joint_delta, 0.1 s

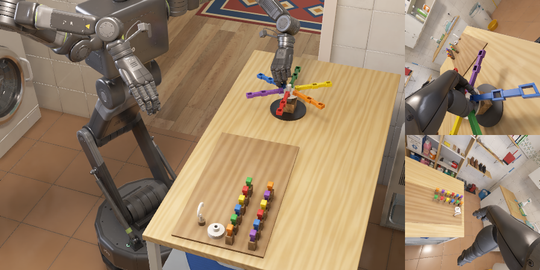R joints -14 135 31 114 106 -55 50, 433 -257 377, 0 0 -100, 100 0 0, 96, tips 15 -12 123, 21 106 124, 4 106 125, -13 107 122, -28 104 102. L joints 83 86 -98 100 122 -48 -78, 406 398 102, 22 4 -97, -32 95 -4, 1, tips 6 -35 123, 16 -57 125, 7 -45 62, -10 -43 56, -22 -42 51. Torso joints 377. Base. Camera 1574 -1040 1352, -58 51 -63, 68 73 -3

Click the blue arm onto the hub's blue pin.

R501501500500500500500500 L494501494501501500497499t513470487i506529484m500500500r500501499l500500500 B500500500
